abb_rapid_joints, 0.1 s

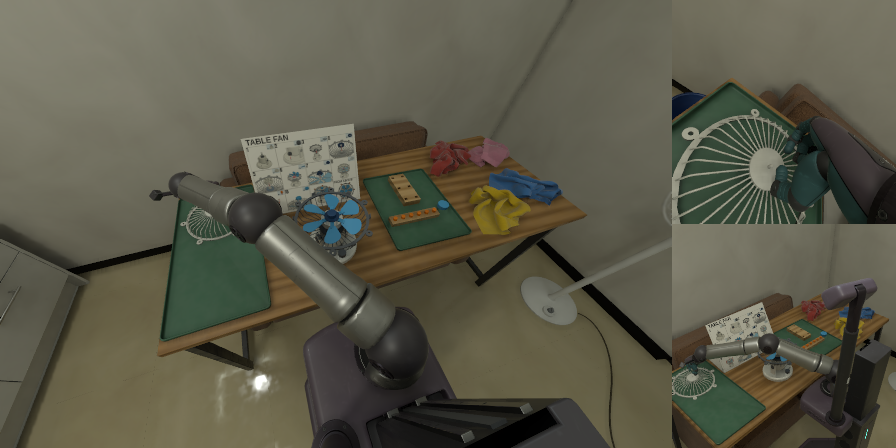R joints -37 68 0 38 -34 45 55, 719 411 73, 6 0 -100, 100 -1 6, 9, tips 18 30 106, 18 64 107, 6 43 75, -10 40 66, -21 39 60. Torso joints 629. Base. Camera 15 134 707, 59 -19 -79, -30 -95 0
MoveAbsJ [-36.7,68.5,-0.3,37.6,-33.5,44.9,55.0], vmax, fine, tool0;
g_MoveTo 8.6;
Set_thumb [17.6,29.9,106.3];
Set_index [18.0,63.9,107.4];
Set_middle [6.1,43.2,74.5];
Set_ring [-9.7,40.1,65.9];
Set_little [-21.3,39.1,59.6];
Set_torso [628.7];
Set_base [0.0,0.0,0.0];

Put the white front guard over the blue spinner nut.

MoveAbsJ [-36.8,69.0,-0.4,37.0,-33.5,44.7,55.2], vmax, fine, tool0;
g_MoveTo 8.7;
Set_thumb [18.0,29.6,106.4];
Set_index [17.7,64.7,107.5];
Set_middle [6.1,43.2,74.6];
Set_ring [-9.7,40.1,66.1];
Set_little [-21.1,39.2,60.3];
Set_base [0.0,0.1,0.0];
